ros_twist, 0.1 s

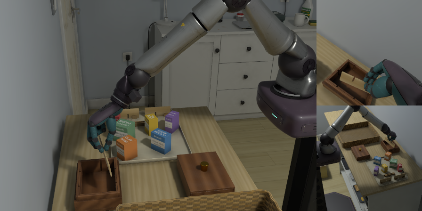R 695 96 134, 1 20 -98, 99 10 3, 0, tips 15 39 124, 24 54 125, 6 55 125, -10 43 56, -22 41 51. Base. Camera 681 1018 725, -15 -88 -45, -99 16 0

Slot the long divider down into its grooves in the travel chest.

twist: {linear: {x: 0.009, y: 0.037, z: -0.063}, angular: {x: 0.04, y: 0.00, z: -0.13}}
gripper: {position: 0.000}
thumb: {thumb_x: 0.000, thumb_y: 0.000, thumb_z: 0.000}
index: {index_x: 0.000, index_y: 0.000, index_z: 0.000}
middle: {middle_x: 0.000, middle_y: 0.000, middle_z: 0.000}
ring: {ring_x: 0.000, ring_y: 0.000, ring_z: 0.000}
little: {little_x: 0.000, little_y: 0.000, little_z: 0.000}
cmd_vel: {linear: {x: 0.000, y: 0.000}, angular: {z: 0.00}}
